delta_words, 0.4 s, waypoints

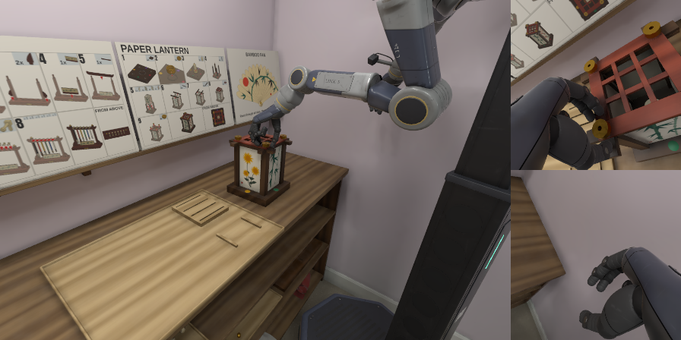R 457 170 947, 0 100 0, 3 0 100, 34, tips 15 23 125, 24 71 126, 6 71 125, -10 40 67, -21 39 60. L 42 268 813, 0 100 0, 91 0 -41, 35, tips 15 -22 124, 24 -72 125, 7 -72 125, -10 -40 66, -22 -39 60. Base. Camera 498, 1 41 91, 100 -3 0

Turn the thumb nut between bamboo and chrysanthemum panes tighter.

R right 0 tipaway 0 open 1t500500500i500500500m500500500r500500500l500500499 L right 0 close 9t500496500i500506500m500506500r500500500l500500499 B500500500
